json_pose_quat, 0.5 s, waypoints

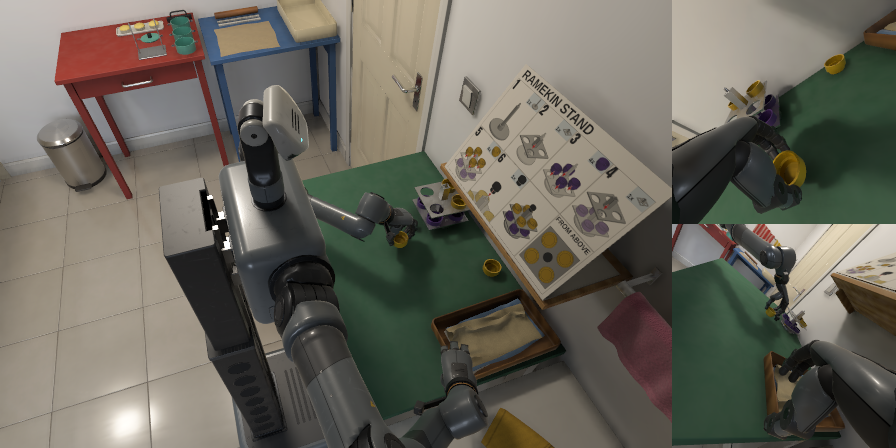R 377 -293 96, 21 18 -96, 39 89 25, 58, tips 17 10 124, 27 84 125, 6 84 124, -16 84 121. L 443 155 53, 1 1 -100, -97 -24 -1, 46, tips 17 -16 124, 26 -78 125, 6 -78 124, -15 -73 121. Base. Camera 5 -607 1148, 18 62 -77, 95 -30 -1
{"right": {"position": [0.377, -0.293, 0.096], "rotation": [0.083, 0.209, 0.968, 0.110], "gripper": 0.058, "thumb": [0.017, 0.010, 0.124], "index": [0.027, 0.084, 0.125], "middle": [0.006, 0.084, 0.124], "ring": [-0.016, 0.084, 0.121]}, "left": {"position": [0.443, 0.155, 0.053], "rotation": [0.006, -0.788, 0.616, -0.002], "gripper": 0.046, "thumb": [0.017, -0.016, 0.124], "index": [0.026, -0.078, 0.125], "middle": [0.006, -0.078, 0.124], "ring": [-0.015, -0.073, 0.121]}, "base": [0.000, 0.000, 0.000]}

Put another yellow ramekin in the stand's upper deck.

{"left": {"position": [0.455, 0.191, 0.104], "rotation": [0.006, -0.834, 0.552, 0.000], "gripper": 0.030, "thumb": [0.018, -0.022, 0.123], "index": [0.026, -0.073, 0.124], "middle": [0.006, -0.075, 0.125], "ring": [-0.015, -0.072, 0.121]}}
